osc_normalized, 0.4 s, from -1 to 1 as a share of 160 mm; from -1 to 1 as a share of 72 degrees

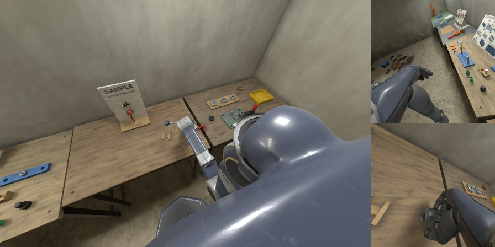R 470 -317 861, -1 1 -100, 74 -67 -1, 14, tips 17 26 106, 17 68 108, 6 43 74, -10 40 66, -22 40 59. L 341 480 1251, 25 8 -97, -3 -100 -9, 96, tips 15 12 123, 21 -106 124, 4 -106 125, -13 -107 122, -28 -104 102. Base. Head -36 53. Camera 92 -43 1544, 49 -36 -80, -59 -81 0

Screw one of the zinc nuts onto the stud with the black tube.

[0.011, -0.002, 0.001, -0.004, 0.001, 0.509, 0.70, 0.000, 0.000, 0.000, 0.000, 0.000, 0.000, 0.000, 0.000, 0.000, 0.000, 0.000, 0.000, 0.000, 0.000, 0.000, 0.000, 0.000, 0.000, 0.000, 0.000, 0.000, -1.00, 0.000, 0.000, 0.000, 0.000, 0.000, 0.000, 0.000, 0.000, 0.000, 0.000, 0.000, 0.000, 0.000, 0.000, 0.000, 0.000, 0.000, 0.000, 0.000, 0.000]
